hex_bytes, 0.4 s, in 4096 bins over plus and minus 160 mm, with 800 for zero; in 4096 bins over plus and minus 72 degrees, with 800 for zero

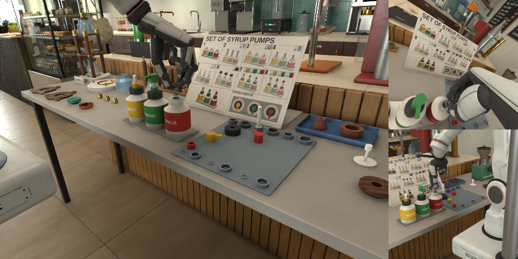R -65 177 728, 0 100 0, 95 0 31, 10, tips 21 51 176, 34 82 178, 9 81 177, -14 61 79, -31 60 72. Base. Camera 338, -2 41 91, 100 4 0

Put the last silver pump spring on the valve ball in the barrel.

7EC7FE82086B85A800FFF800800800800800800800800800800800800800800800800800800
